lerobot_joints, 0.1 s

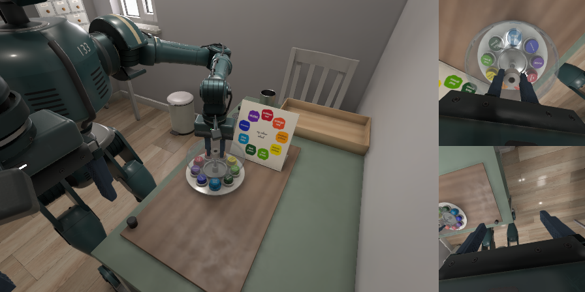R joints 116 47 -91 98 -69 105 -126, 438 -221 338, 0 0 -100, 0 -100 0, 110. L joints 70 52 -76 119 78 -94 -5, 390 197 107, 0 1 -100, -94 -34 -1, 31. Torso joints 368. Base. Camera 653 -244 566, -38 67 -64, 87 49 0
{"right_j1.pos": 115.9, "right_j2.pos": 47.0, "right_j3.pos": -91.0, "right_j4.pos": 98.3, "right_j5.pos": -69.4, "right_j6.pos": 104.9, "right_j7.pos": -126.1, "right_grip.pos": 100, "left_j1.pos": 70.3, "left_j2.pos": 51.6, "left_j3.pos": -76.3, "left_j4.pos": 119.0, "left_j5.pos": 78.1, "left_j6.pos": -94.3, "left_j7.pos": -4.7, "left_grip.pos": 28, "t1.pos": 368.5, "forward.pos": 0.0, "left.pos": 0.0, "turn_left.pos": 0.0}

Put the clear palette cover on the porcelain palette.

{"right_j1.pos": 115.9, "right_j2.pos": 47.1, "right_j3.pos": -91.0, "right_j4.pos": 98.4, "right_j5.pos": -69.4, "right_j6.pos": 104.9, "right_j7.pos": -126.1, "right_grip.pos": 100, "left_j1.pos": 69.7, "left_j2.pos": 51.6, "left_j3.pos": -76.6, "left_j4.pos": 119.0, "left_j5.pos": 77.4, "left_j6.pos": -93.8, "left_j7.pos": -4.6, "left_grip.pos": 23, "t1.pos": 368.5, "forward.pos": -0.1, "left.pos": 0.0, "turn_left.pos": 0.0}
